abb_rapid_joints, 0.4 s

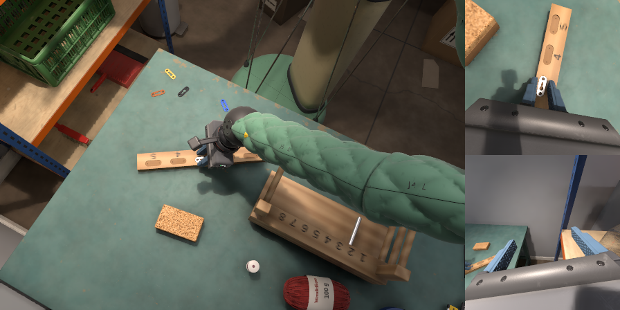R joints 24 -10 -10 112 -143 78 -43, 805 77 446, 55 77 -33, 83 -51 21, 110. L joints 62 80 -119 122 9 -37 -98, 470 469 35, 45 -6 -89, -12 -99 0, 21. Torso joints 904. Camera 497 751 867, -12 -31 -94, -97 23 5
T_ROB_R: MoveAbsJ [23.8,-9.6,-10.2,111.8,-142.6,77.6,-42.9], vmax, fine, tool0;
T_ROB_R: g_MoveTo 110.0;
T_ROB_L: MoveAbsJ [61.6,80.2,-119.1,121.7,8.7,-37.2,-98.4], vmax, fine, tool0;
T_ROB_L: g_MoveTo 21.1;
Set_torso [903.7];

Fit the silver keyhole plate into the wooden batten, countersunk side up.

T_ROB_R: MoveAbsJ [23.8,-9.6,-10.2,111.9,-142.6,77.7,-42.9], vmax, fine, tool0;
T_ROB_L: MoveAbsJ [62.0,80.7,-119.0,122.3,9.5,-37.3,-99.2], vmax, fine, tool0;
T_ROB_L: g_MoveTo 0.1;
